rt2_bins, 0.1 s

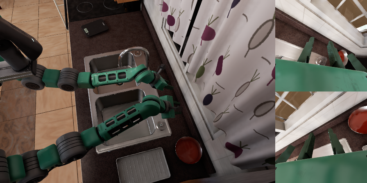R 767 -76 1175, 73 6 -68, -17 -95 -26, 42. L 767 73 1175, 73 -6 -68, 16 -95 27, 42. Base. Camera 454 -388 2057, 12 47 -88, 97 -24 0

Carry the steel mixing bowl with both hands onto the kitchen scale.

0 128 128 128 128 128 128 152 128 128 128 128 128 128 152 128 128 126
